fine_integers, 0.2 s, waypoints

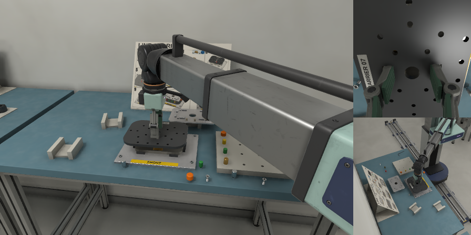R 532 -626 915, 0 0 -100, -2 100 0, 49. Base. Camera 385 -22 1279, 12 -88 -46, -99 -14 0
53185,-62632,91478,-292,31383,-30,4876,0,0,0

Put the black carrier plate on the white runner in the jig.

52245,-62027,90278,-5,31408,8,3854,-21,2,0
